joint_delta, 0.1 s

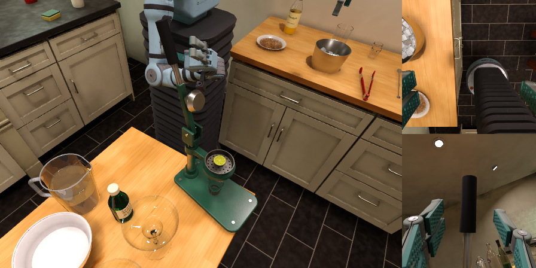R joints 7 22 115 -103 -80 83, 317 -476 405, -1 -78 62, -92 -24 -31, 64. L joints 101 0 13 0 -114 0, 551 211 354, 0 0 -100, 0 -100 0, 120. Torso joints 490. Camera 644 -900 702, -34 58 -74, 83 56 5

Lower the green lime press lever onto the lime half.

R501500498500498500500 L499500503500498500500
